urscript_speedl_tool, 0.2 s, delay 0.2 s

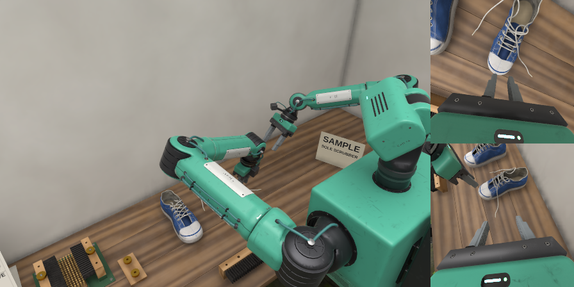R 203 873 1188, -54 80 -25, -44 -1 90, 62. L 77 940 1024, -15 98 13, 64 0 76, 25. Base. Camera 1073, -2 59 81, 100 3 0

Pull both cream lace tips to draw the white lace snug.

speedl(in_tool([-0.059, -0.061, 0.204, -0.07, -0.01, 0.10]), a=5) # right
rq_move(98) # right
speedl(in_tool([0.065, -0.113, -0.007, -0.04, -0.23, 0.62]), a=5) # left
rq_move(180) # left
set_base([0.000, 0.000, 0.00])
